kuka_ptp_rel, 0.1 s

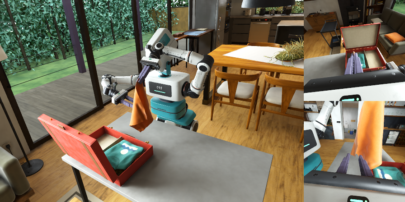R joints 96 62 -89 114 -21 45 -62, 397 -30 1026, -6 96 -26, 99 4 -10, 36. L joints 153 27 -93 102 -82 87 -104, 447 67 1237, 82 -5 -57, -3 -100 5, 2. Torso joints 227. Base. Camera 1317 820 1672, -71 -55 -45, -58 81 -7

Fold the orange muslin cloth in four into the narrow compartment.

R: PTP_REL {A1 0.21, A2 -1.11, A3 -0.57, A4 0.06, A5 -0.14, A6 -1.24, A7 0.10}
R: GRIP(33.0)
L: PTP_REL {A1 0.01, A2 0.00, A3 0.01, A4 -0.06, A5 0.02, A6 0.02, A7 -0.05}
L: GRIP(3.0)
